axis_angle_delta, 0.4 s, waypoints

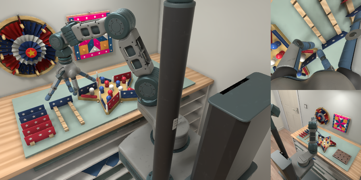R 536 211 107, 0 -1 -100, 100 10 0, 17, tips 0 -18 157, 124 0 138, 0 18 158, -124 0 138. Base. Camera -294 425 630, 68 -49 -55, -59 -81 -1

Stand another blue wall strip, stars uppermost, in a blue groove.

position: 4.4 4.7 -2.5; rotation: 0.09 -0.05 -0.99 7.3; gripper: 1.7; thumb: 0.0 0.1 -0.1; index: 0.0 0.0 0.0; middle: 0.0 0.0 -0.1; ring: 0.0 0.0 0.0
base: 0.0 0.0 0.0
